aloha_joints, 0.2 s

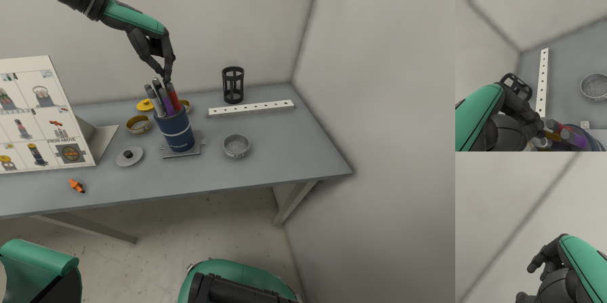R joints 146 4 -30 58 30 -111 25, 478 -97 686, 58 0 -82, 82 -1 58, 17, tips 15 24 124, 15 70 126, 6 43 74, -10 40 66, -22 39 60. L joints 114 74 -75 108 104 -75 -6, 512 255 225, 1 0 -100, -73 68 -1, 0, tips 15 -50 122, 25 -50 125, 5 -48 123, -10 -43 56, -22 -42 51. Torso joints 156. Base. Head 13 38. Camera 185 18 388, 60 18 -78, 22 -97 -5
[1.986, 1.287, -1.310, 1.879, 1.823, -1.309, -0.112, 0.00, 0.015, -0.050, 0.122, 0.025, -0.050, 0.125, 0.005, -0.048, 0.123, -0.010, -0.043, 0.056, -0.022, -0.042, 0.051, 2.546, 0.073, -0.531, 1.011, 0.519, -1.930, 0.435, 0.18, 0.015, 0.024, 0.124, 0.015, 0.070, 0.126, 0.006, 0.043, 0.074, -0.010, 0.040, 0.066, -0.022, 0.039, 0.060, 0.156, 0.000, 0.000, 0.000, 0.225, 0.659]

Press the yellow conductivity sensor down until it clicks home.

[2.016, 1.290, -1.278, 1.868, 1.841, -1.375, -0.090, 0.00, 0.018, -0.063, 0.115, 0.021, -0.041, 0.121, 0.005, -0.041, 0.120, -0.010, -0.043, 0.056, -0.021, -0.042, 0.051, 2.553, 0.072, -0.530, 1.009, 0.519, -1.933, 0.434, 0.18, 0.015, 0.024, 0.124, 0.015, 0.070, 0.125, 0.006, 0.043, 0.074, -0.010, 0.040, 0.066, -0.021, 0.039, 0.060, 0.155, 0.000, 0.000, 0.000, 0.225, 0.659]
